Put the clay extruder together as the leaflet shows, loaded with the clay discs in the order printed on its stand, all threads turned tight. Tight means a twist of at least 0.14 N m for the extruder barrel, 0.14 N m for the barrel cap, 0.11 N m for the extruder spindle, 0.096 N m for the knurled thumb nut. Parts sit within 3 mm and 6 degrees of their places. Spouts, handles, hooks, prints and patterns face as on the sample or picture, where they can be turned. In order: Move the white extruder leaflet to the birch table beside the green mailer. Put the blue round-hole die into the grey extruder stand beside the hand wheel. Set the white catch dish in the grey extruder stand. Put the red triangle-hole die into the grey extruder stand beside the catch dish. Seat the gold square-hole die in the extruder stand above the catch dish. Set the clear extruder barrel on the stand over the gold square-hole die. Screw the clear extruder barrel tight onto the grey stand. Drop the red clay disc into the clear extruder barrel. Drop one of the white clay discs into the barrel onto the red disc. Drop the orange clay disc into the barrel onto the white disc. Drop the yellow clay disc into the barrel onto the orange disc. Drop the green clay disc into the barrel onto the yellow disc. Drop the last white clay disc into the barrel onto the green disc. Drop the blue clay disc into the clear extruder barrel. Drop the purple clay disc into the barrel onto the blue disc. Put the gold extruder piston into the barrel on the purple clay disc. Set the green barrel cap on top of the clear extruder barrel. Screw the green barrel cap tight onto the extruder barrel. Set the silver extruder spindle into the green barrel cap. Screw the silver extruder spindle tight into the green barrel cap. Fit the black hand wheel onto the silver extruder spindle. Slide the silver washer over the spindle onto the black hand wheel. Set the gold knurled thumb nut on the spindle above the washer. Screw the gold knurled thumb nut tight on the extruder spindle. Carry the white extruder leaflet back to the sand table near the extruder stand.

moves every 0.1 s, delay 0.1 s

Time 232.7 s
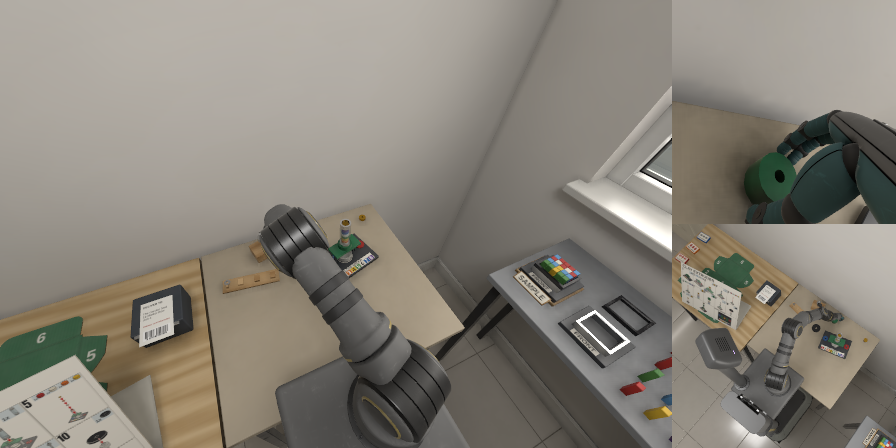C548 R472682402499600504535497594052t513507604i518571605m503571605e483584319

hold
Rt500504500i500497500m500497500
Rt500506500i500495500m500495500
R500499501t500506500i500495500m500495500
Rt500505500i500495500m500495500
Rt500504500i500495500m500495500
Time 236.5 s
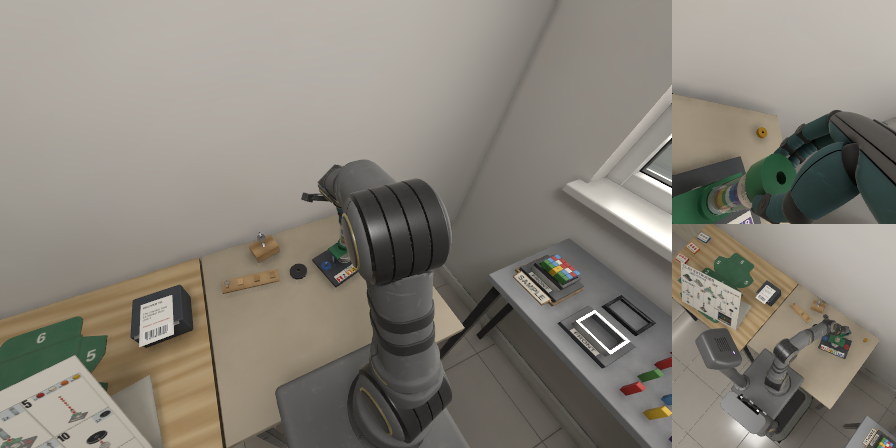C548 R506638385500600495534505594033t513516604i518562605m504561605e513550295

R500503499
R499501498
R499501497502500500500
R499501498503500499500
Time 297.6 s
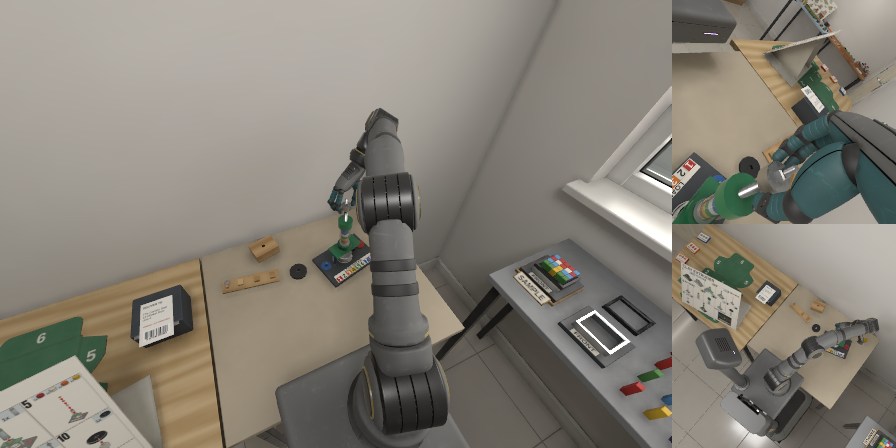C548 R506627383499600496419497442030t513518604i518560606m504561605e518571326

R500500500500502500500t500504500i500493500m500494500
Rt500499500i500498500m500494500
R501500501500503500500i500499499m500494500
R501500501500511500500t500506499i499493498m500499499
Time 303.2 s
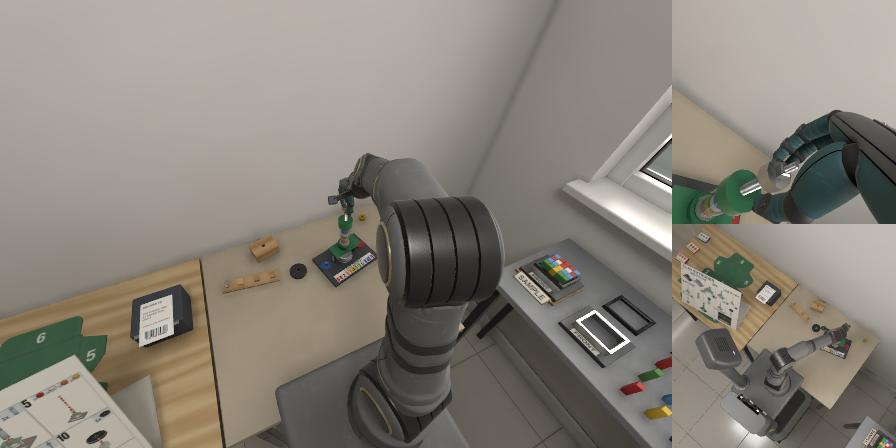C548 R506627383497600501470498596033t512516605i518562605m504562605e520548288

R499498502501441502500
R499499502501435502500
R500499501501432502500
R500500501500430501500
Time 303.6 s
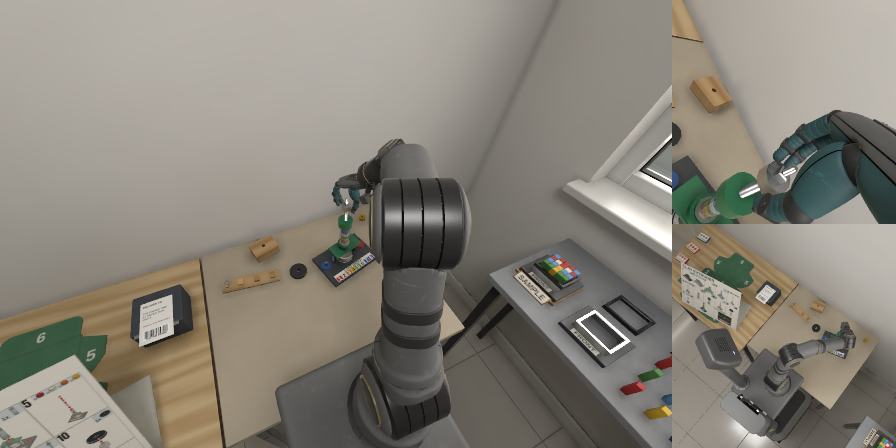C548 R506627383497600499418498558033t512516605i518562605m504562605e519551300

R500500500500430501500
R501501499499431501500
R501500499499441501500
R501500499499454501500
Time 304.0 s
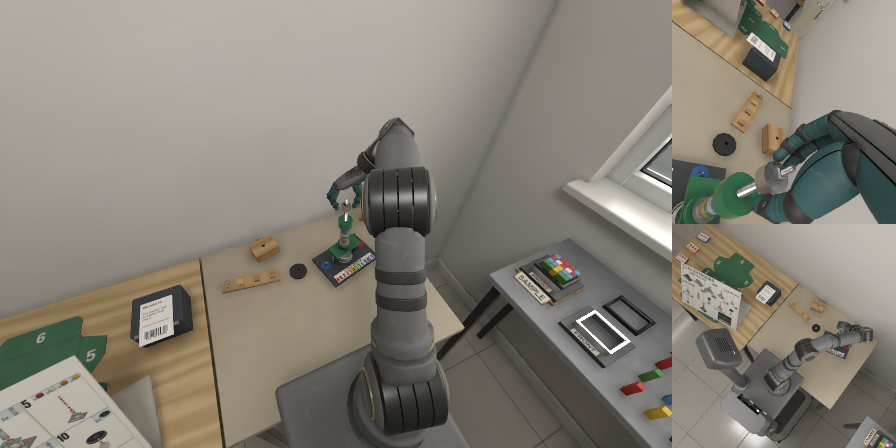C548 R506627384498600497402497480033t512516605i518562605m504562605e519563318

R500499499500473500500
R500499499500487500500
R500499500
hold
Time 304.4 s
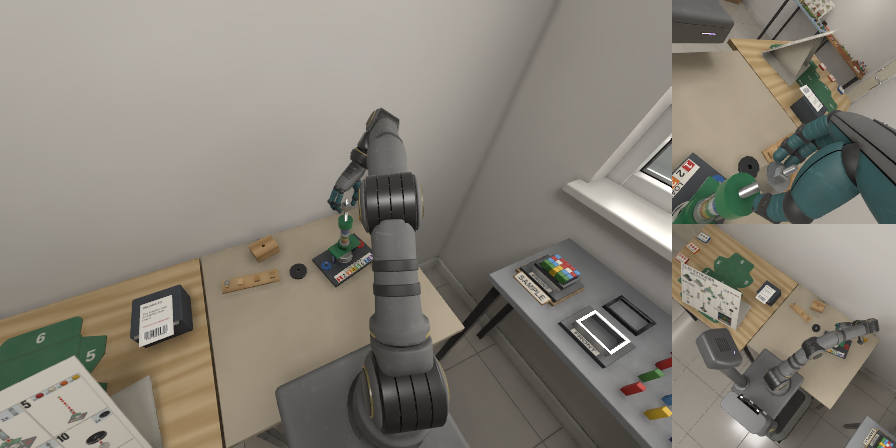C548 R506627383499600496419497442033t512516605i518562605m504562605e519571326

hold
hold
Rt500506500i500495500m500495500
R500500500500501500500
Rt500506500i500495500m500495500
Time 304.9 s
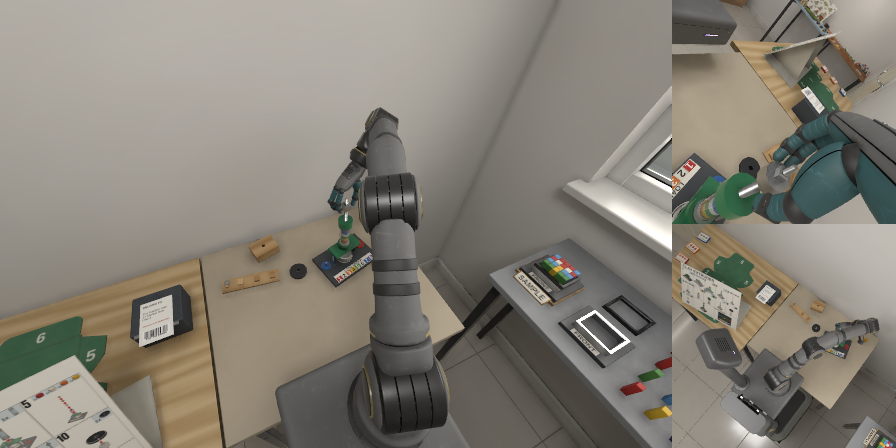C548 R506627383499600496419497441031t512517605i518561605m504561605e519571326

R500500500500501500500t500505500i500495500m500495500
R500499500500501500500t500499500i500495500m500495500
R500499500500503500500t500499500i499500500m500495500e496498498
R500500500500511500500t501506498i500497499m500499499
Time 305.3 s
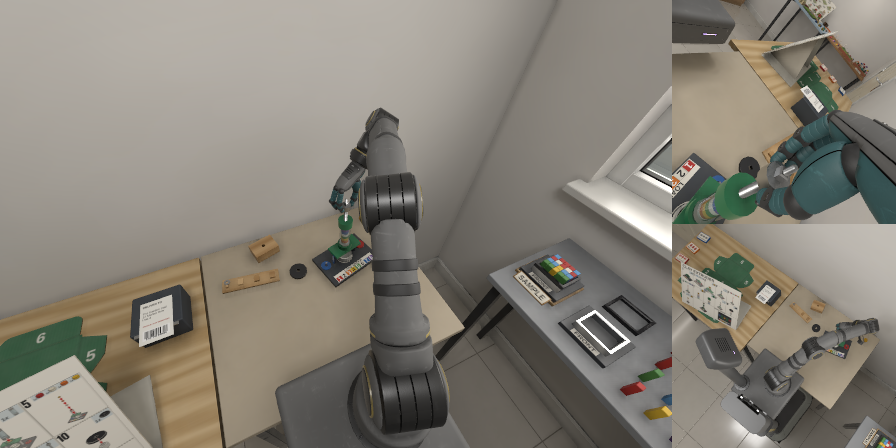C548 R506627383499600496418497442021t512521605i518556606m504555605e519571326

R501500500500523500500t502516496i500492497m500498498
R501500500500540500500t502518495i500490497m500497498
R500499500500555500500m500496498
R500499500500565500500i499490497m500495498
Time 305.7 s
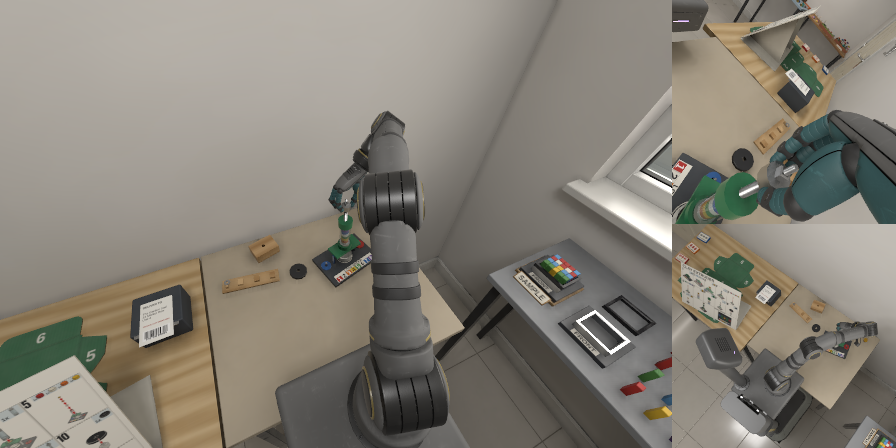C548 R506627383498600496407497463019t512523604i518555605m504555605e519567322

R500499500500569500500
R500499500500569500500t502518494i499488496m500495498
R500499500500569500500t503521493i499487496m500494498
R500500500500565500500t503522493
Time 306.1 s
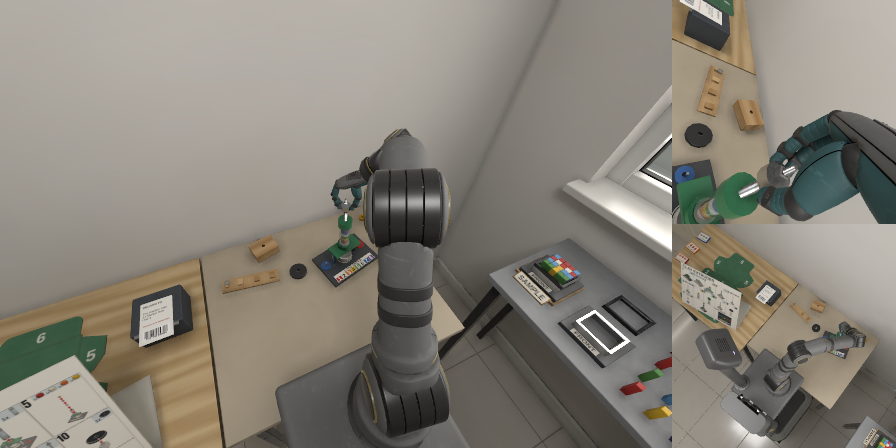C548 R506627383496600499408497539019t512523604i518555605m503554605e519554305

R500500500500561500500
R500500500500554499500
R500500501501545499500i498486495m501494498
R500500501501538499500
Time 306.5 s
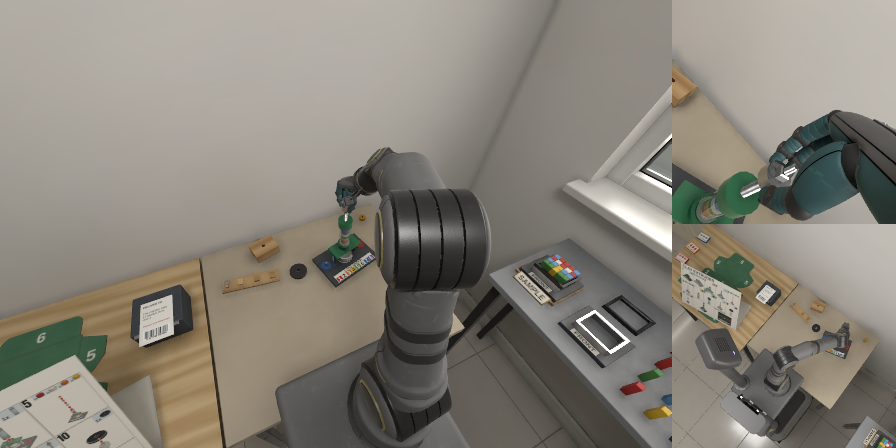C548 R506627383496600500458498591018t511524604i519555605m503554605e520548290

R500500501501534500500
R499500501501535500500
R500500501501538499500
R500500502500540499500
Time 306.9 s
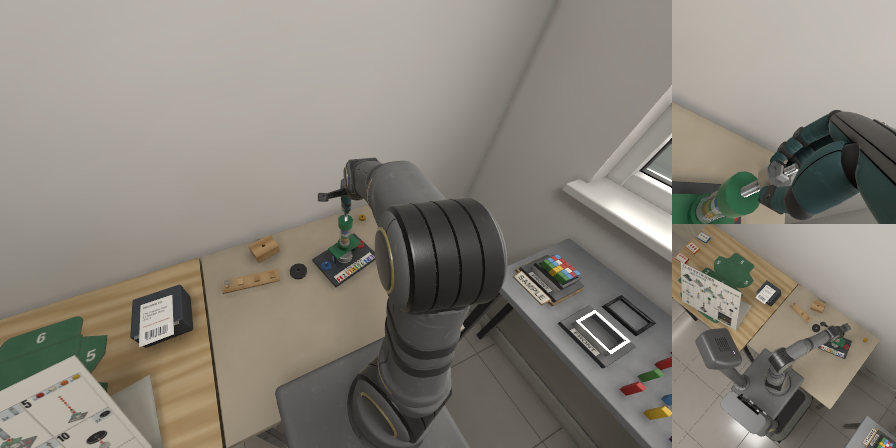C548 R506627383496600502500498600018t512524604i518555605m503554605e519547286

R501499502501544498500
R501499502500553498500e464509515
R501499502500562498500
R501499502500567498500
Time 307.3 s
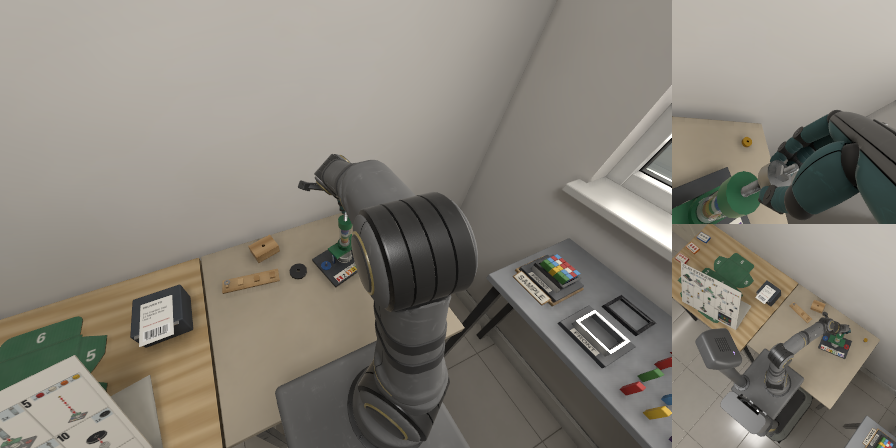C548 R506627383498600503549498587018t512524604i518555605m503554605e513548288

R501499502501569498500
R501499501500570499500
R501500501500567499500
R501500501499557499500t505521492
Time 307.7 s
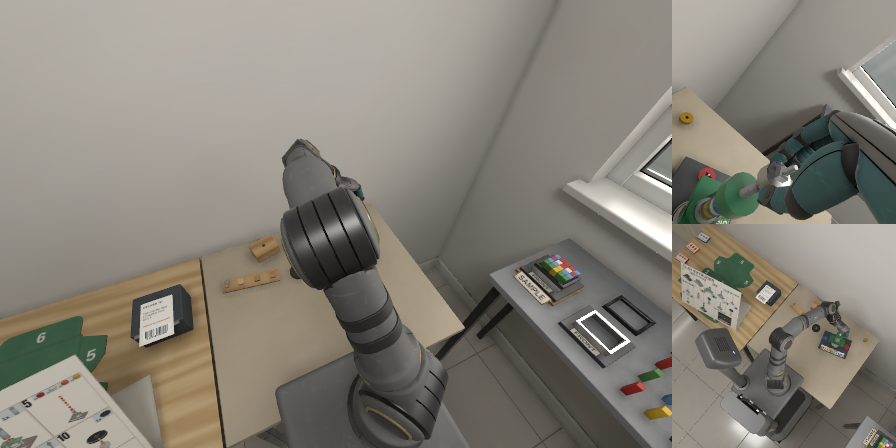C548 R506627383502600504597497526018t512524605i518555605m503554605e496557299

R501500500499544499500
R501500500499526500500
R501500500500513500500
hold
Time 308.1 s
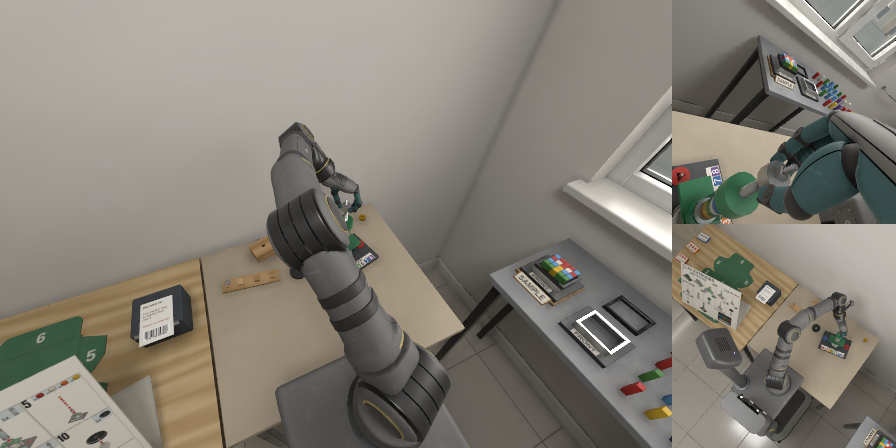C548 R506627383504600501595497470018t513524604i518555605m503554605e490569311

R501500501500501500500
hold
Rt503520494
Rt501510497i500493498m500497499
R501499501500499500500t500499500i500501500m500501500
hold
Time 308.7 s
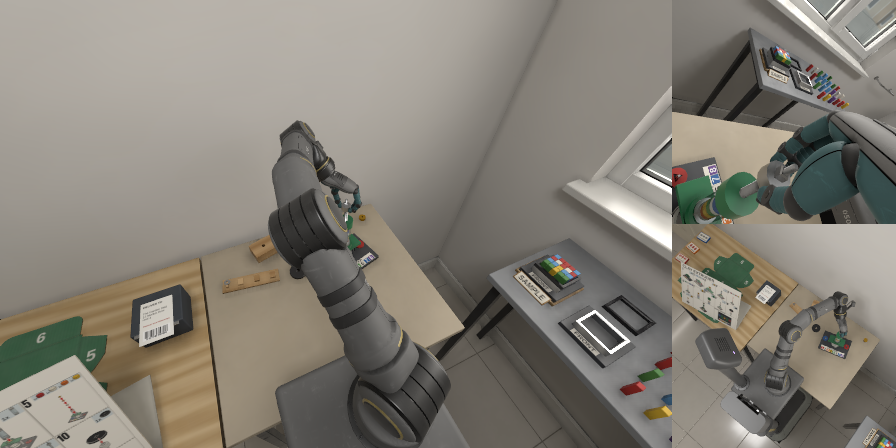C548 R506627383504600501594497467019t513523604i518555605m503554605e490570312

Rt500499500i500502500m500502500
R501500500500492500500t500499500i500502500m500502500
R501500500500482500500t501497500i500503500m500503500
R501499500500466500500t501495500i500504500m500505500
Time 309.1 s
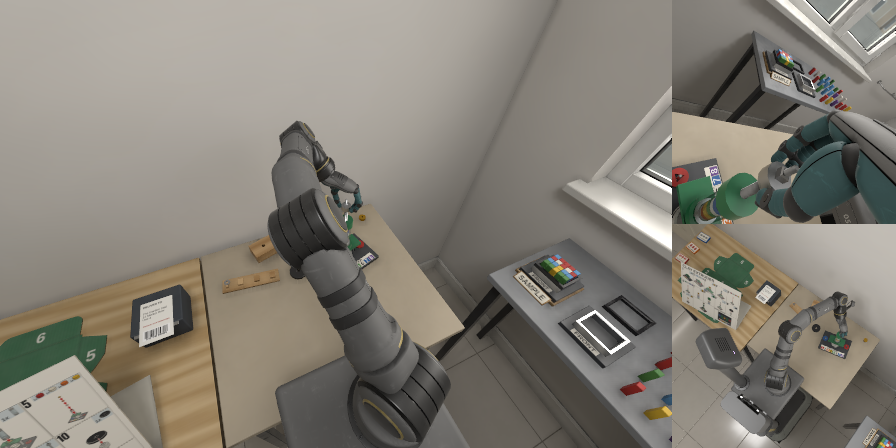C548 R506627383504600502596497472024t512521604i518558605m503557605e490569312

R501499500500450500500t500496500
R500499500500438500500m500503500
R500500499500433500500
R500500499500431500500
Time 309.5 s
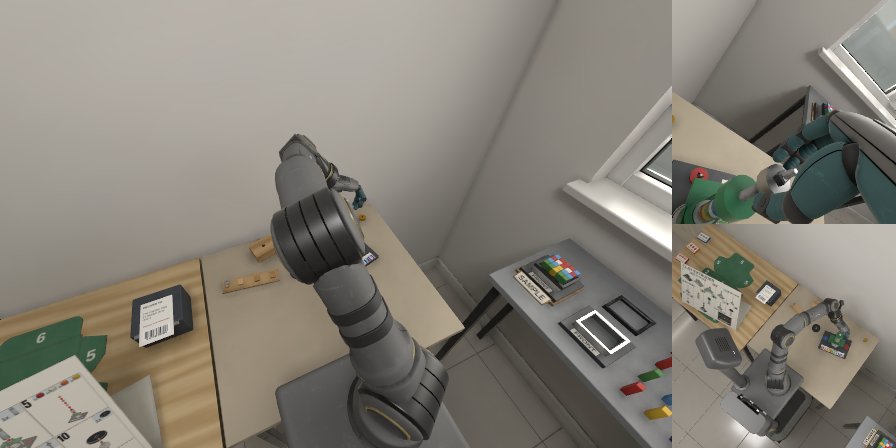C548 R506627384502600504596497529032t513517604i518561605m503561605e494559301

R499501500500431500500
R499501500500436500500
R499501500500444501500
R499500500500452501500
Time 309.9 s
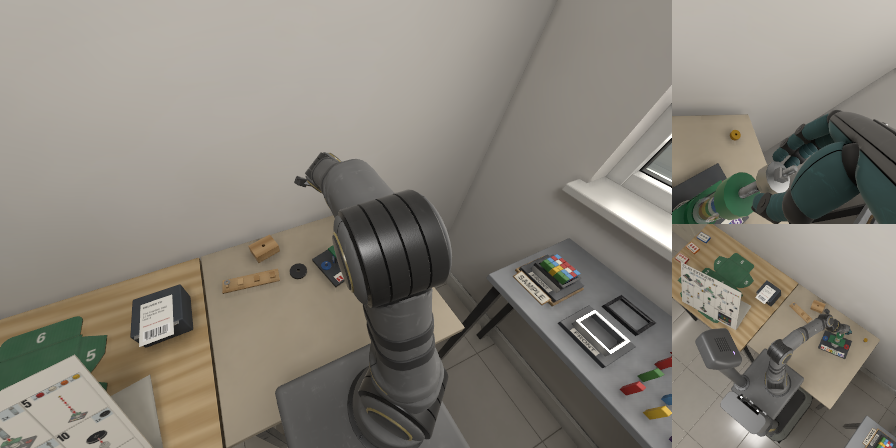C548 R506627384500600503547497588032t513516604i518562605m503562605e511549289

R500499500500457501500
R501499501501461500500
R502499501501464500500
R501499502501466499500
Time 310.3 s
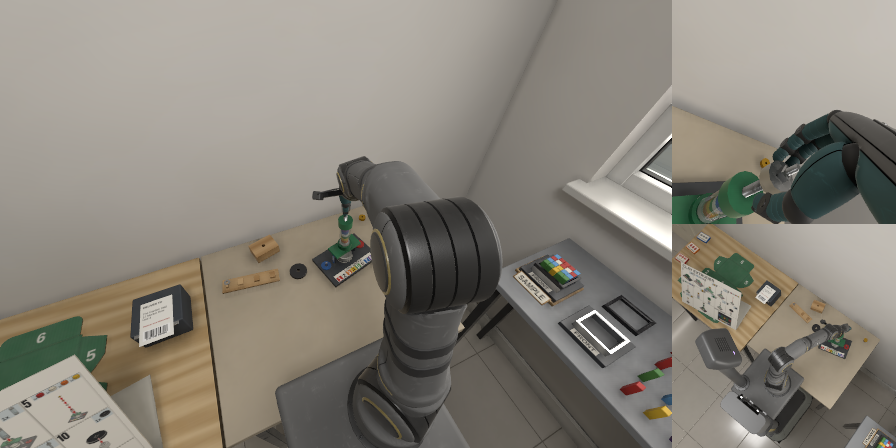C548 R506627383497600502499498600032t513516604i518562605m503562605e519547286

R500499501500464500500
R499499501500457500500
R499499502501450501500
R499498503501442502500
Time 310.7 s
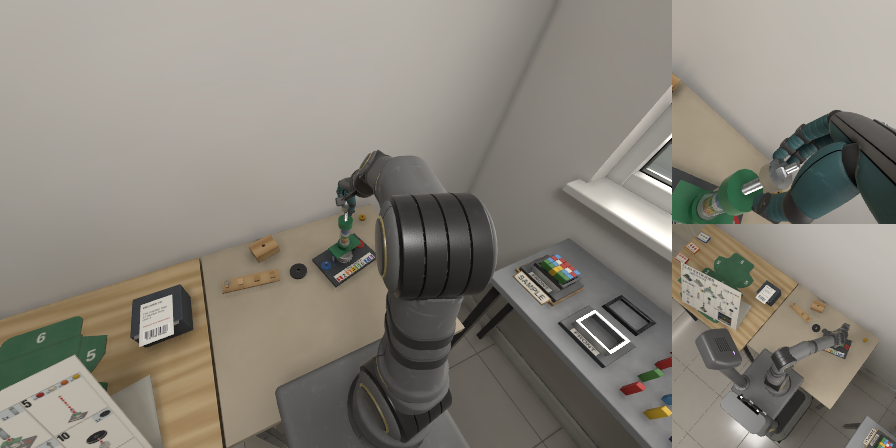C548 R506627383497600500456499590032t513516604i518562605m503562605e520548289

R499498503501436502500
R500499502501432501500
R500500500501430501500
R500500499500430501500
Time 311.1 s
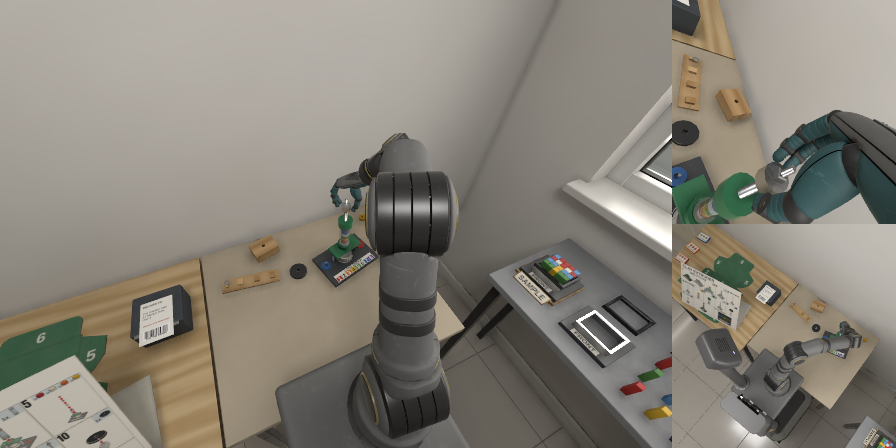C548 R506627384497600499407498537032t513516604i518562605m503562605e519553303

R501501499499430501500
R501500499499438501500
R501500500499450501500
R501499500499468500500e495524521
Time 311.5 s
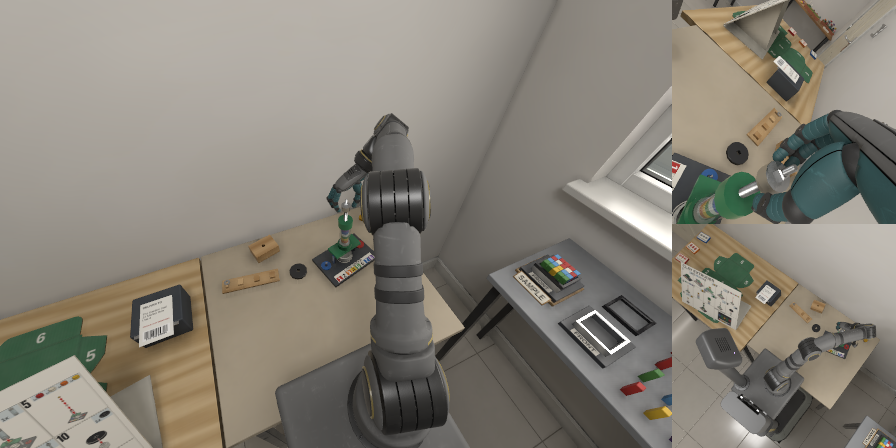C548 R506627383498600497408497460032t513516604i518562605m503562605e519565321

R500500500500483500500
hold
hold
hold
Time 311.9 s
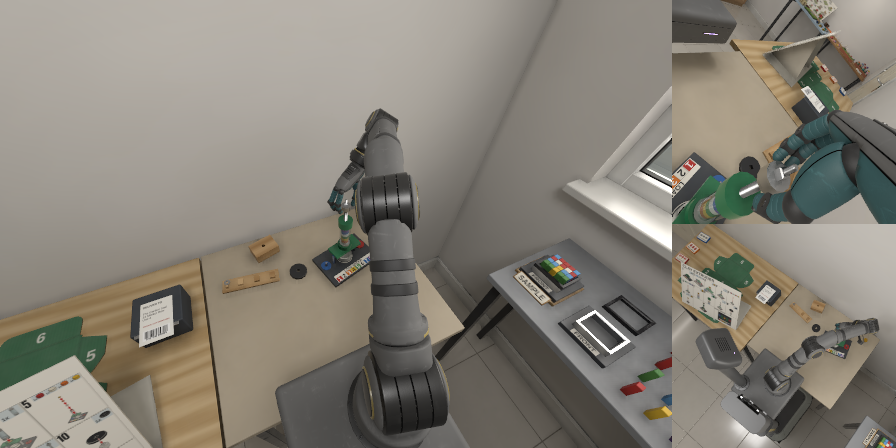C548 R506627383499600496419497442032t513516604i518562605m503562605e518571326

R500499500500501500500t500502500i500499500m500499500
Rt500506500i500495500m500495500
hold
R500500500500501500500t500505500i500495500m500495500
R500500500500502500500t500499500i500495500m500495500
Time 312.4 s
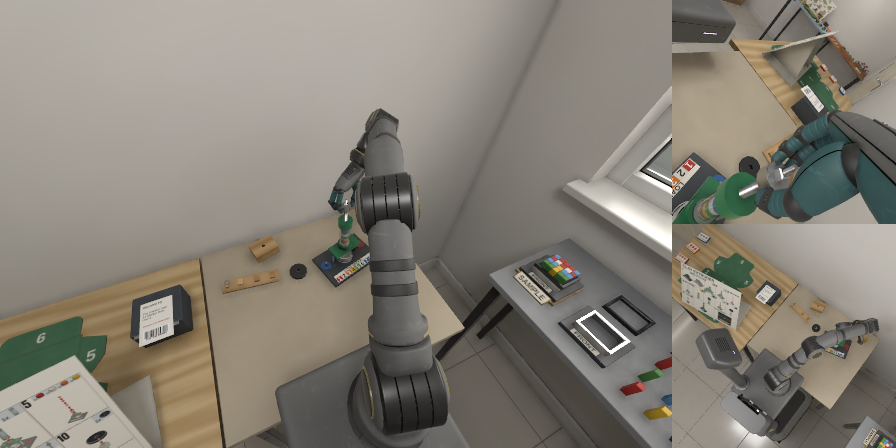C548 R506627383499600496418497442024t513521605i518557605m503557605e518571326

R500500500500503500500t500499500i500497500m500495500
R500500500500511500500i499500500m500495500
R501500500500522500500t500501500i500498500m500499500
R501499500500540500500t501510498i500493498m501498499
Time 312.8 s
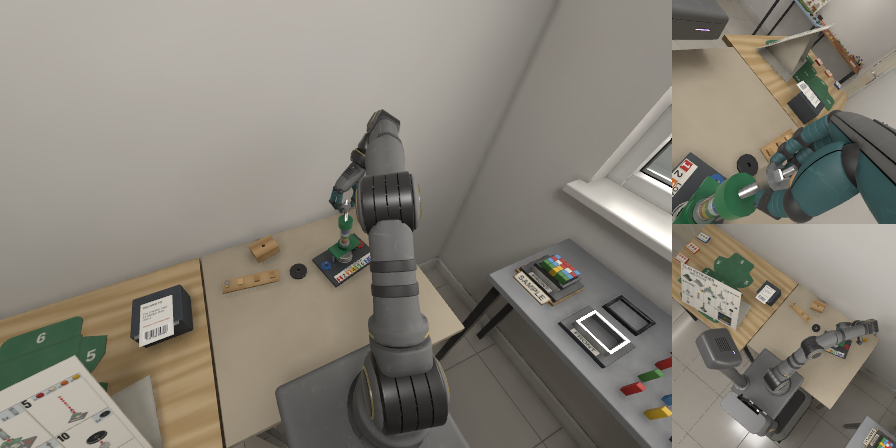C548 R506627383499600496414497449022t513520605i518556606m503553606e518570325

R501499500500555500500t501516496i500489497m501496498
R501499500500565500500i499489496m500494497
R501499500500568500500t502516495i499489496
R501499500500569500500t503518495i499488496m500493497
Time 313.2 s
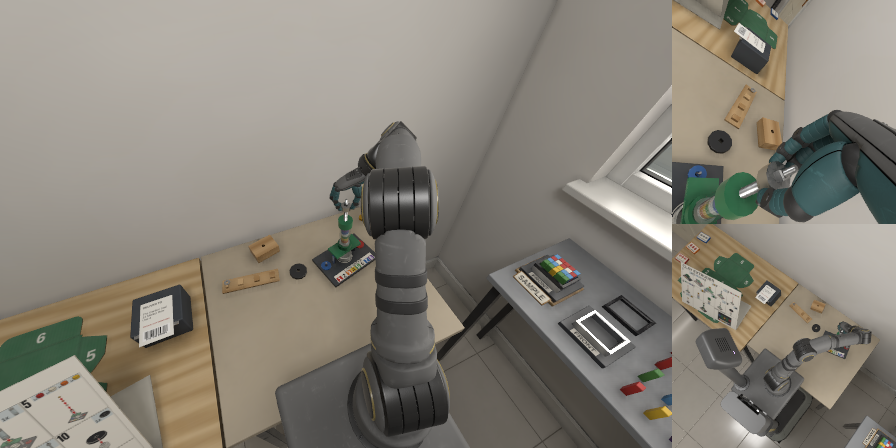C548 R506627383497600498400497509019t512522604i518554605m503553605e519560314

R501499500500569500500t503520493i499487495
R501499499500565500500t503521493i499486495
R501500499500561500500
R501500499500554500500m501493497
